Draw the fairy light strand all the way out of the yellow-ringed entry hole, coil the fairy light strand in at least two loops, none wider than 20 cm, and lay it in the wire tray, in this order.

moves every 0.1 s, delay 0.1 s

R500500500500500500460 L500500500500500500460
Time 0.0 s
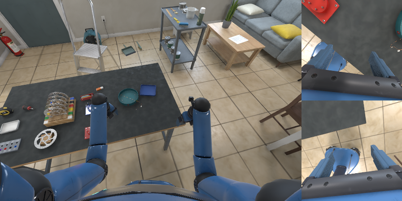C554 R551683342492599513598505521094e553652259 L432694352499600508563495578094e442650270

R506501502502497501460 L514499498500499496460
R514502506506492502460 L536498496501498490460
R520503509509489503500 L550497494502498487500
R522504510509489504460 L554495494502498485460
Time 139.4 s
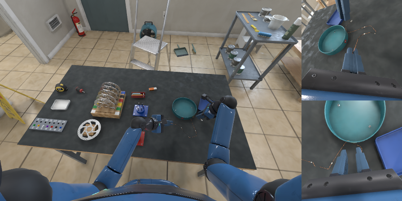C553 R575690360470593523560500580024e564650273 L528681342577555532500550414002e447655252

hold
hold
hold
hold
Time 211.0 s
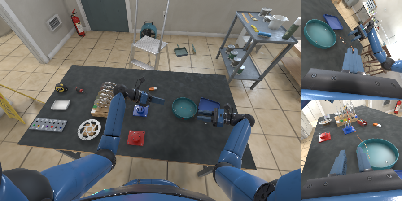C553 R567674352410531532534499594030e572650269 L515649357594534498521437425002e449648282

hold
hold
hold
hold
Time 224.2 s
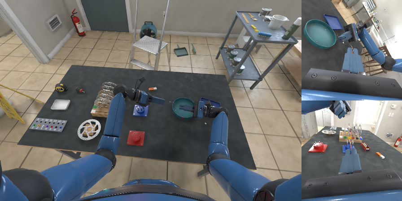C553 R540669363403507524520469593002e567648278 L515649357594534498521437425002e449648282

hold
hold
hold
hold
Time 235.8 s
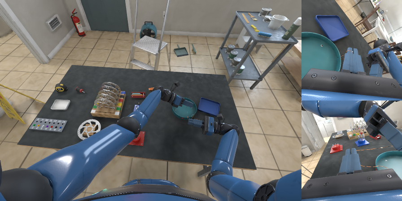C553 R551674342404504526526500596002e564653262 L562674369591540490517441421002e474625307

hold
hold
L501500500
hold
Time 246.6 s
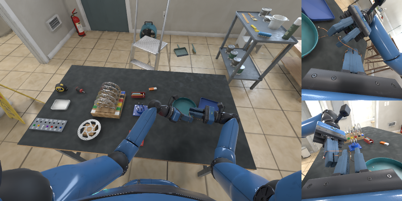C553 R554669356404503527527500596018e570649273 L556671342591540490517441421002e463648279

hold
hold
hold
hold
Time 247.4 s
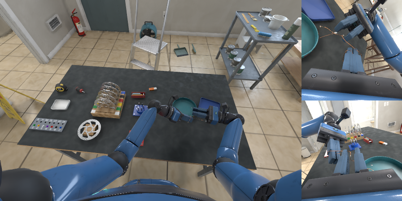C554 R564666351404504529529500596018e574647271 L559671340591540488516441421002e465647278

R530503506496501489500
R527508511495502485500
R526511514494503483500
R526512515494503483500
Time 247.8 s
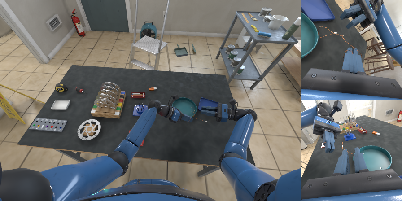C553 R573669358407523529530500596018e578645278 L556671342591540490517441421002e463648279

R526511514495503483500
R526511514495503483500
R525513515494503483500
R521516516494502483500
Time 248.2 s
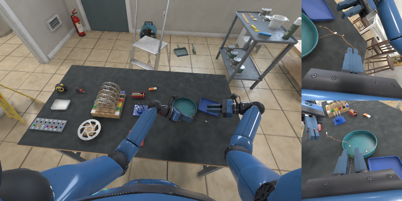C553 R585674364417548530534500594018e583640283 L556671342591540490517441421002e463648279

R518518517494502483500
R515521517494502483500
R512522517494502483500
R510521517494501484500
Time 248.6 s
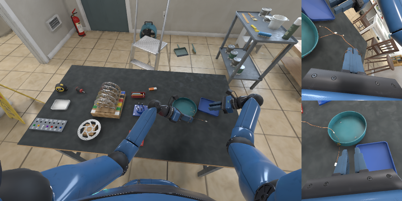C553 R592683372433570526536500593018e586635290 L556671342591540490517441421002e463648279

R510519516494501486500
R509517515495502487500
R506512510497502491500
R503505504499501496500
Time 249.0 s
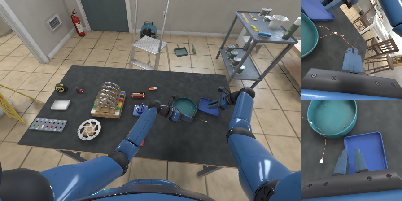C553 R596691379449583521538500592018e585629298 L556671342591540490517441421002e463648279

hold
hold
hold
hold
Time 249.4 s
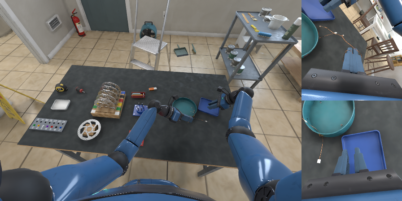C553 R597692379451584521539500592018e585629299 L556671342591540490517441421002e463648279

hold
hold
hold
hold
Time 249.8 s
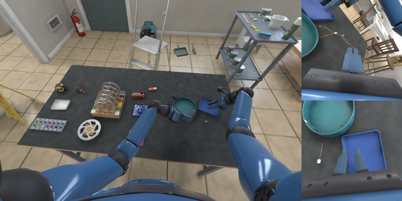C553 R597692379451584521539500592018e585629299 L556671342591540490517441421002e463648279

hold
hold
hold
hold
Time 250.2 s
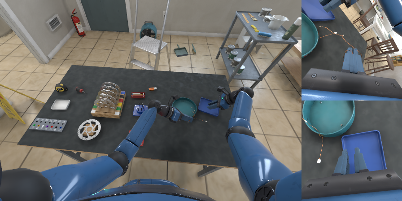C553 R597692379451584521539500592018e585629299 L556671342591540490517441421002e463648279

hold
hold
hold
hold
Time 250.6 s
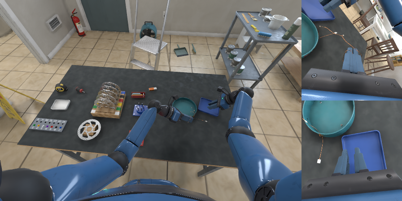C553 R597692379451584521539500592018e585629299 L556671342591540490517441421002e463648279

hold
hold
hold
hold
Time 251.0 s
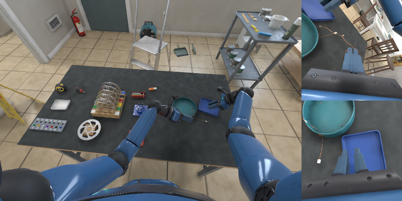C553 R597692379451584521539500592018e585629299 L556671342591540490517441421002e463648279

hold
hold
hold
hold
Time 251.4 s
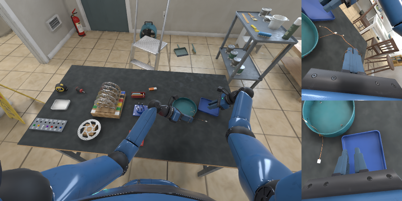C553 R597692379451584521539500592018e585629299 L556671342591540490517441421002e463648279

hold
hold
hold
hold
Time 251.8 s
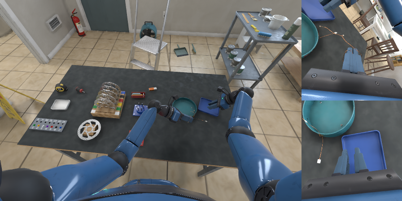C553 R597692379451584521539500592018e585629299 L556671342591540490517441421002e463648279

hold
hold
hold
hold
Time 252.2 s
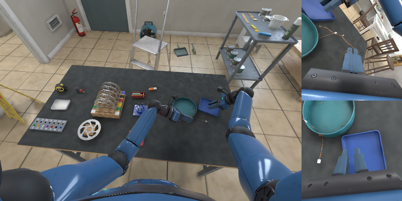C553 R597692379451584521539500592018e585629299 L556671342591540490517441421002e463648279

hold
hold
hold
hold
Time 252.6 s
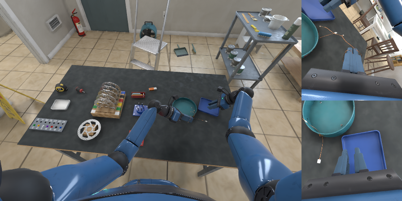C553 R597692379451584521539500592018e585629299 L556671342591540490517441421002e463648279

hold
hold
hold
hold
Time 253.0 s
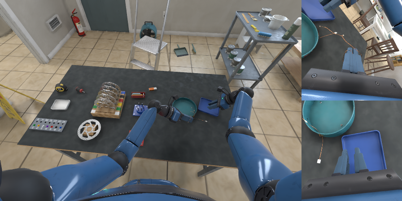C553 R597692379451584521539500592018e585629299 L556671342591540490517441421002e463648279

hold
hold
hold
hold
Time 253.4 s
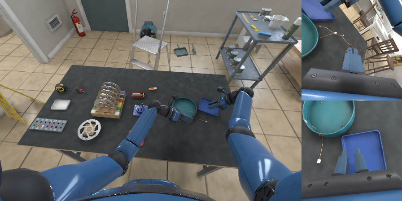C553 R597692379451584521539500592018e585629299 L556671342591540490517441421002e463648279

hold
hold
hold
hold
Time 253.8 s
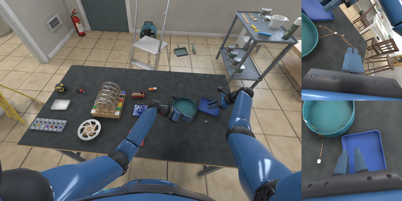C553 R597692379451584521539500592018e585629299 L556671342591540490517441421002e463648279

hold
hold
hold
R500507500
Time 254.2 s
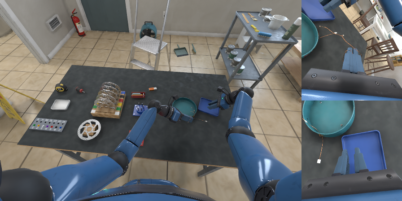C553 R597692379451584521539500592018e585629299 L556671342591540490517441421002e463648279

R500515500
R500518500
R501516500
R499509496
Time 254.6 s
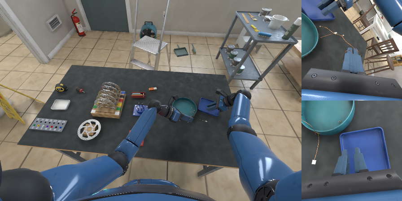C553 R597698379450584521538500592018e586627301 L556671342591540490517441421002e463648279

R497503492
R496500490
R496499490
R496500490
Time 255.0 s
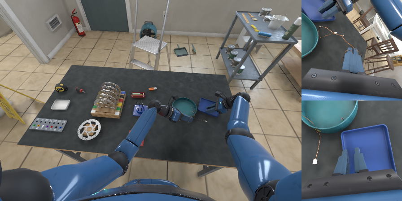C553 R596700377451584521538499592018e585630298 L556671342591540490517441421002e463648279

R496500490
R496500490
R496500491
R496500491
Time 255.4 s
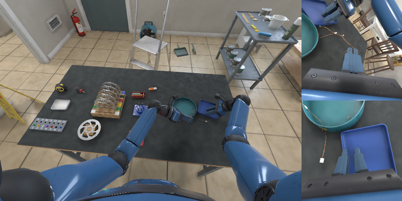C553 R594700372451585521539499592018e582635293 L556671342591540490517441421002e463648279

R497498491
R499488496500499502500
R501477500501498504500
R501472499503497506500
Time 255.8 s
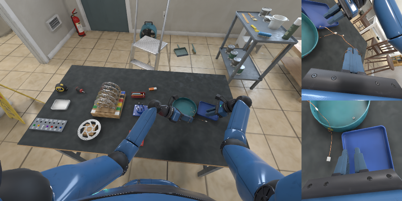C553 R593698369450584521538500592018e581638290 L556671342591540490517441421002e463648279

R499472493503497509500
R497473487504497512500
R497474484505498514500
R497474482505498515500
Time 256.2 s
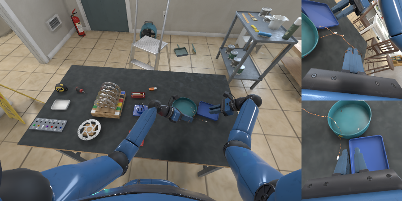C553 R593684365437574523534500594018e583638288 L556671342591540490517441421002e463648279

R498475483505498514500
R499485490503498509500
R499496497501499503500
hold
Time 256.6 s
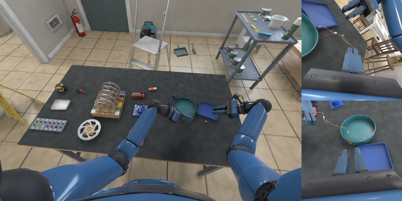C553 R592676360425561525532500595018e585640284 L556671343591540490517441421002e463648279

hold
hold
hold
hold
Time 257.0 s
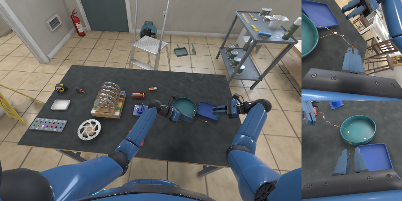C553 R592676360425561525532500595018e585640283 L556671342591540490517441421002e463648279

hold
hold
hold
hold
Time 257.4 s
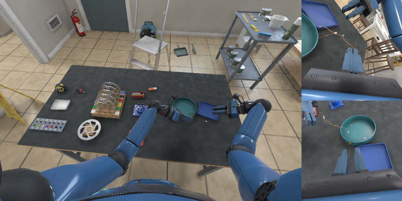C553 R592676360425561525532500595018e585640284 L556671342591540490517441421002e463648279

hold
hold
hold
hold
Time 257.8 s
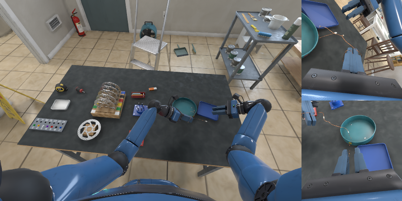C553 R592676360425561525532500595018e585640284 L556671342591540490517441421002e463648279

hold
hold
hold
hold
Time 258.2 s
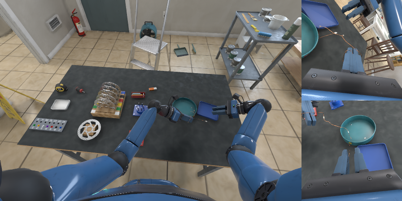C553 R592676360425561525532500595018e585640283 L556671342591540490517441421002e463648279

hold
hold
hold
hold
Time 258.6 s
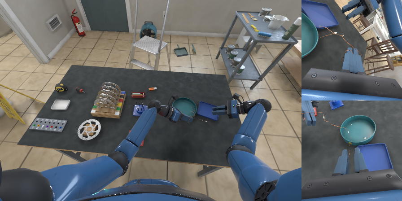C553 R592676360425561525532500595018e585640284 L556671342591540490517441421002e463648279

hold
hold
hold
hold
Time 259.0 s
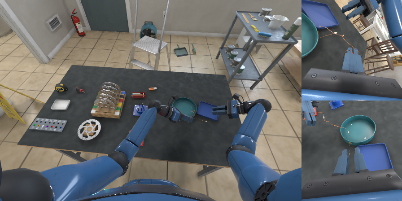C553 R592676360425561525532500595018e585640284 L556671342591540490517441421002e463648279

hold
hold
hold
hold
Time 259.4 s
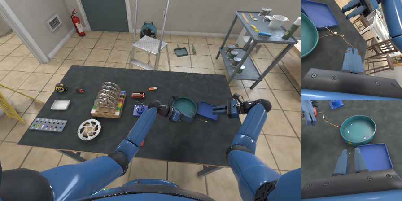C553 R592676360425561525532500595018e585640284 L556671342591540490517441421002e463648279

hold
hold
hold
L499500500 B500499500
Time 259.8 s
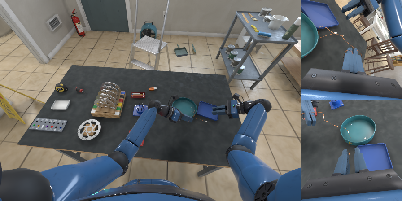C553 R592676360425561525532500595018e585640284 L556671342591540490517441421002e463648279

L497500500 B500497500
L495500500 B500495500
L494500500 B500494500
L493499501 B499493500
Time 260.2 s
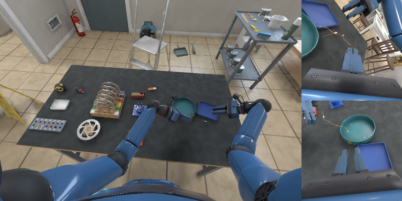C553 R592676360425562525532500595018e585640283 L555672342591540490517441421002e462648279

L492499501 B499491500
L490499500 B500490500
L489500500 B500489500
L488500501 B499487500
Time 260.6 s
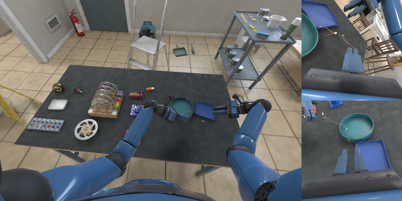C554 R596675356425561526532499595018e587639280 L554670339591540489517441421002e463648275

L487500501 B499486500
L487500501 B500486500
L485500501 B500485500
L484499501 B499484500
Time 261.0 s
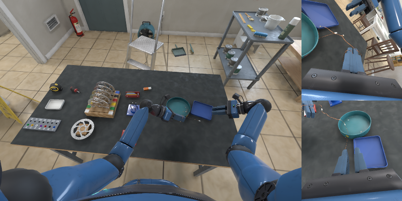C554 R596676358425561526532499595018e588640281 L548672341591540490517441421002e461650275

L485500501 B499484500
L485500500 B500484500
L484500501 B500484500
L484500502 B499484500
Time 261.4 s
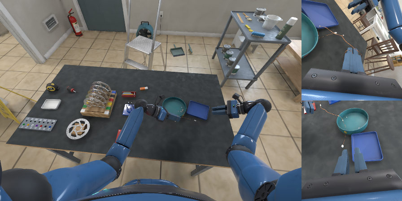C553 R600673361425561525532499595018e592636285 L546668345591540490517441421002e463647277

L484500501 B499484500
L485499500 B500485500
L486499500 B500485500
L486500501 B499486500
